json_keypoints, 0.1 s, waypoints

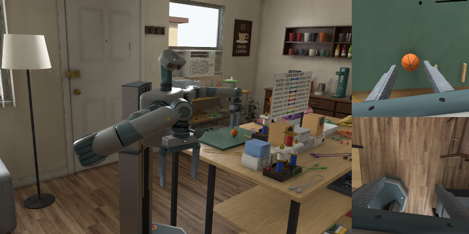R 285 -543 234, 0 -1 -100, -63 -78 0, 128. L 380 728 110, 0 0 -100, 47 88 0, 68. Base. Camera 535 -1494 712, -26 93 -24, 96 28 3
{"right": {"points": [285.1, -542.6, 353.9, 331.7, -485.8, 233.7, 238.6, -600.8, 234.2]}, "left": {"points": [380.0, 728.6, 230.3, 400.7, 767.3, 110.2, 358.8, 689.5, 110.4]}, "base": [0.0, 0.0, 0.000]}

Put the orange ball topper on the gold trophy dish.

{"right": {"points": [284.9, -543.6, 353.9, 331.1, -485.6, 234.0, 238.6, -601.2, 233.8]}, "left": {"points": [380.1, 727.1, 222.2, 401.6, 766.0, 102.2, 358.7, 688.7, 102.1]}, "base": [0.7, -0.4, 0.001]}
